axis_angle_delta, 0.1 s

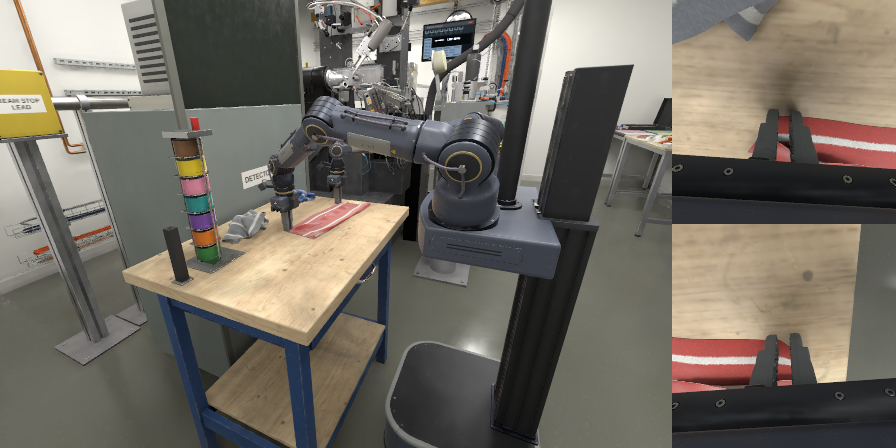R 604 -275 834, 0 0 -100, 0 -100 0, 11. L 636 69 834, 0 0 -100, 0 -100 0, 10. Base. Camera 20 907 1247, 42 -83 -37, -90 -44 -3

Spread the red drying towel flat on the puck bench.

right position: 0.0 0.3 -0.2; gripper: 0.7
left position: 0.0 -0.3 -0.1; rotation: -0.55 -0.56 -0.62 0.1; gripper: 0.7
